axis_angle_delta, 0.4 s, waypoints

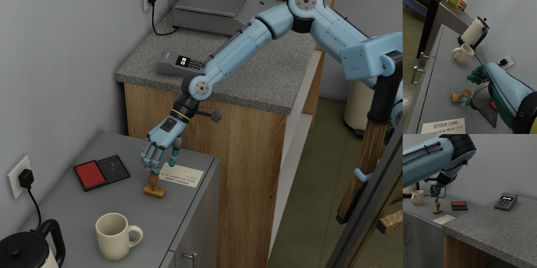R 496 564 114, -8 19 -98, -37 91 20, 49, tips 15 15 124, 21 79 126, 4 79 125, -12 80 122, -28 82 109. Camera -557 971 1103, 71 -35 -61, -44 -90 1

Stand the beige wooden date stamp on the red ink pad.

position: 2.4 1.0 -0.7; rotation: 0.02 -0.02 -1.00 2.2; gripper: 4.9; thumb: 0.0 0.0 0.0; index: 0.0 0.0 0.0; middle: 0.0 0.0 0.0; ring: 0.0 0.0 0.0; little: 0.0 0.0 0.0
